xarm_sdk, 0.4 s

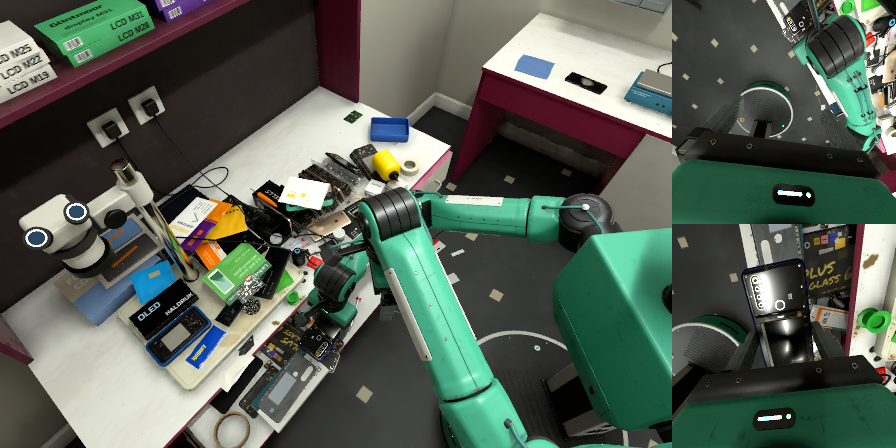R 673 -157 126, 10 6 -99, 74 -67 4, 75. L 569 -101 424, 0 0 -100, 0 -100 0, 110. Camera 663 243 1089, -3 -60 -80, -100 9 -3
right.set_servo_cartesian([673.3, -157.5, 125.8, 177.9, -6.6, 48.1])
right.set_gripper_position(581)
left.set_servo_cartesian([569.4, -100.9, 424.2, -179.9, 0.1, 0.0])
left.set_gripper_position(850)

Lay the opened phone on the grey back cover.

right.set_servo_cartesian([741.6, -88.1, 128.0, 176.8, -5.8, 49.1])
right.set_gripper_position(504)
left.set_servo_cartesian([569.2, -100.8, 424.2, -179.9, 0.1, 0.0])
